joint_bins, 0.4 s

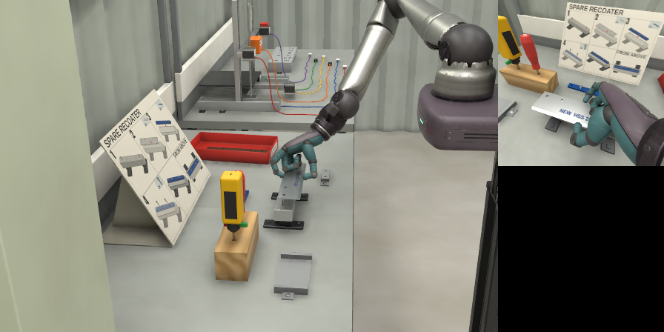R joints 66 80 48 124 -5 -21 -40, 454 38 94, 4 52 -85, 100 -1 4, 29, tips 16 17 108, 16 78 108, 6 45 63, -10 43 56, -22 42 51. Torso joints 864. Base. Camera 330 1484 752, 15 -91 -39, -99 -15 -3

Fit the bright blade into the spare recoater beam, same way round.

130 129 127 125 126 132 128 37 128 128 128 128 128 128 128 128 128 128 128 128 128 128 128 128 128 128 128
